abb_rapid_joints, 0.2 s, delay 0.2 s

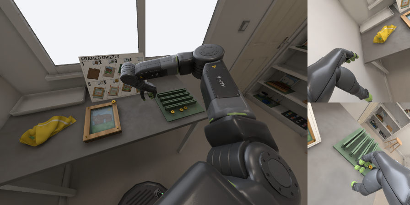R joints 112 41 -116 98 -100 105 -33, 490 -311 119, 1 0 -100, -7 -100 0, 31, tips 15 24 124, 24 69 125, 6 70 125, -10 40 66, -22 39 59. L joints 59 120 -19 124 114 -74 21, 298 408 349, 0 0 -100, -100 0 0, 96, tips 15 12 123, 21 -106 124, 4 -106 125, -13 -107 122, -28 -104 102. Torso joints 233. Base. Head -36 40. Camera 108 -49 543, 55 -45 -71, -59 -81 6
T_ROB_R: MoveAbsJ [112.1,41.4,-115.8,98.0,-99.7,105.0,-33.2], vmax, fine, tool0;
T_ROB_R: g_MoveTo 31.0;
T_ROB_R: Set_thumb [14.5,23.6,124.3];
T_ROB_R: Set_index [23.8,69.3,125.0];
T_ROB_R: Set_middle [6.3,69.9,125.4];
T_ROB_R: Set_ring [-10.1,40.1,65.7];
T_ROB_R: Set_little [-21.8,38.9,59.1];
T_ROB_L: MoveAbsJ [58.7,119.8,-19.5,124.0,113.8,-73.6,21.3], vmax, fine, tool0;
T_ROB_L: g_MoveTo 96.0;
T_ROB_L: Set_thumb [15.0,12.0,123.1];
T_ROB_L: Set_index [21.1,-105.6,124.2];
T_ROB_L: Set_middle [4.0,-106.2,125.3];
T_ROB_L: Set_ring [-12.6,-106.9,121.5];
T_ROB_L: Set_little [-28.2,-104.4,102.2];
Set_torso [232.7];
Set_base [0.0,0.0,0.0];
Set_head [-36.1,40.5];

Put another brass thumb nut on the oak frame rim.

T_ROB_R: MoveAbsJ [113.9,57.3,-118.8,109.4,-102.1,107.4,-28.6], vmax, fine, tool0;
T_ROB_R: g_MoveTo 31.3;
T_ROB_R: Set_thumb [14.8,22.8,123.9];
T_ROB_R: Set_index [23.8,69.7,124.9];
T_ROB_R: Set_middle [6.3,69.4,125.4];
T_ROB_R: Set_ring [-10.2,40.1,65.1];
T_ROB_R: Set_little [-21.3,39.2,58.8];
Set_base [0.0,0.1,0.0];
